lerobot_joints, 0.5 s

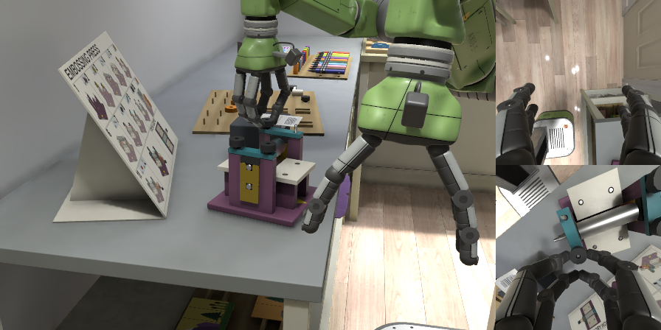R joints -43 21 58 35 119 150 104, 467 161 935, 0 0 -100, 53 85 0, 20, tips 17 -18 146, 18 18 146, -18 6 146, -18 -5 146. L joints 69 -17 89 51 126 139 -126, 246 629 969, 8 23 -97, 99 -7 7, 126, tips 18 74 147, 18 -74 147, -18 -74 147, -18 74 147. Torso joints 670. Base. Camera 276 1134 1229, 20 -91 -36, -98 -22 0
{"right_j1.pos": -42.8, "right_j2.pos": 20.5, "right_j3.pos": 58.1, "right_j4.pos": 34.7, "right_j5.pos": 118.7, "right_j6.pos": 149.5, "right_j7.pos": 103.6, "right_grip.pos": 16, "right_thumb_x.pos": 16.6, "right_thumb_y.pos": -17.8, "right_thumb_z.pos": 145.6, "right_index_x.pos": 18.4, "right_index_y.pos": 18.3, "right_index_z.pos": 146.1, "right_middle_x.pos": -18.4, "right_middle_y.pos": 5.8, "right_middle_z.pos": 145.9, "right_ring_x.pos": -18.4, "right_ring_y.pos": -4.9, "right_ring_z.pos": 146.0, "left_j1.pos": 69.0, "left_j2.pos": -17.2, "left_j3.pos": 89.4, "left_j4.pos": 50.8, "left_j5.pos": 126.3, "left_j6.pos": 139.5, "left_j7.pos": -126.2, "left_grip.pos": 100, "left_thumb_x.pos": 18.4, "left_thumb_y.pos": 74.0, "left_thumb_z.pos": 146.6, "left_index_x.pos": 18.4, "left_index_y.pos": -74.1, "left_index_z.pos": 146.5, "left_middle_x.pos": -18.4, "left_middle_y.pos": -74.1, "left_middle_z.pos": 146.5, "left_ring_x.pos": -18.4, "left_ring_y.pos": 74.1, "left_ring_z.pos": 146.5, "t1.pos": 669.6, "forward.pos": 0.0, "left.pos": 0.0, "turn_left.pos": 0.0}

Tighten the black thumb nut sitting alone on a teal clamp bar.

{"right_j1.pos": -42.7, "right_j2.pos": 20.6, "right_j3.pos": 58.1, "right_j4.pos": 34.6, "right_j5.pos": 118.5, "right_j6.pos": 149.7, "right_j7.pos": 104.0, "right_grip.pos": 29, "right_thumb_x.pos": 17.5, "right_thumb_y.pos": -27.6, "right_thumb_z.pos": 145.9, "right_index_x.pos": 18.4, "right_index_y.pos": 26.7, "right_index_z.pos": 146.6, "right_middle_x.pos": -18.4, "right_middle_y.pos": 21.0, "right_middle_z.pos": 146.4, "right_ring_x.pos": -18.4, "right_ring_y.pos": -20.5, "right_ring_z.pos": 146.5, "left_j1.pos": 69.0, "left_j2.pos": -17.1, "left_j3.pos": 89.4, "left_j4.pos": 50.8, "left_j5.pos": 126.3, "left_j6.pos": 139.5, "left_j7.pos": -126.2, "left_grip.pos": 100, "left_thumb_x.pos": 18.4, "left_thumb_y.pos": 74.0, "left_thumb_z.pos": 146.6, "left_index_x.pos": 18.4, "left_index_y.pos": -74.1, "left_index_z.pos": 146.5, "left_middle_x.pos": -18.4, "left_middle_y.pos": -74.1, "left_middle_z.pos": 146.5, "left_ring_x.pos": -18.4, "left_ring_y.pos": 74.1, "left_ring_z.pos": 146.5, "t1.pos": 669.6, "forward.pos": 0.0, "left.pos": 0.0, "turn_left.pos": 0.0}
